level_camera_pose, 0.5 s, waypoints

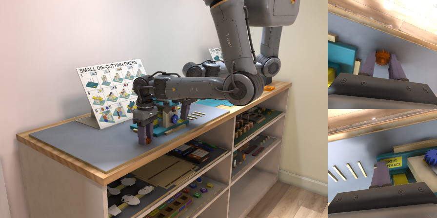R 91 423 1258, -14 98 11, -63 0 -77, 0. L -67 442 1041, 0 100 0, -51 0 -86, 34. Base. Camera 1307, 0 30 96, 100 0 0
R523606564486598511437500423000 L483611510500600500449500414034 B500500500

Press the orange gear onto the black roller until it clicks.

R524609564487599511437500422000 L485608510495600503448500415000
